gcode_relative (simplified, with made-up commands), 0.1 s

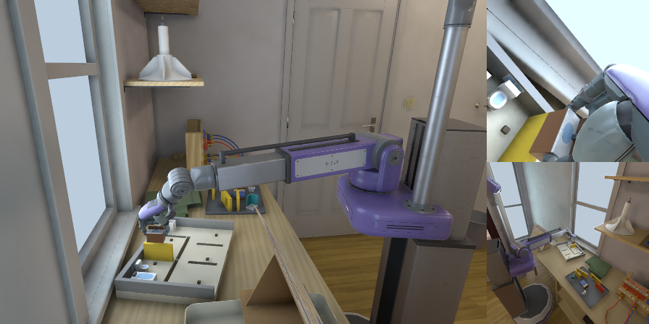R 787 215 943, -1 -28 -96, 100 3 -2, 29, tips 15 12 122, 15 78 123, 6 34 78, -8 30 71, -17 31 64. Base. Camera 424 1068 1471, 8 -95 -30, -100 -9 1

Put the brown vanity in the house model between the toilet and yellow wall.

G91 G1 X0.1 Y3.2 Z-0.5 A0.0 B0.0 C0.0 S14.1
